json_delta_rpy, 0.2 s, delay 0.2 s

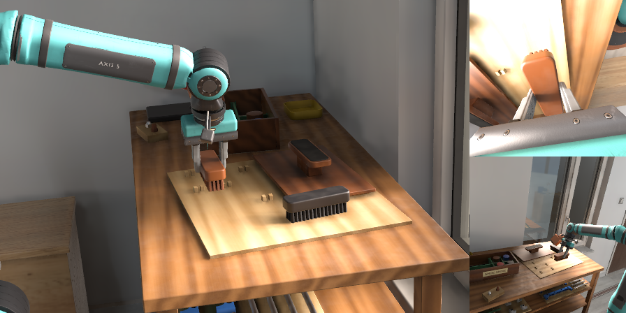R 529 -164 905, 13 28 -95, -90 43 0, 44. Base. Camera -364 -1482 1472, 56 76 -33, 79 -61 -7

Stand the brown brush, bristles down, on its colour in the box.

{"arm": {"position": {"x": 27.8, "y": 37.0, "z": 6.1}, "rotation": {"roll": 0.0, "pitch": -0.3, "yaw": -0.9}, "grip": 0.32}}
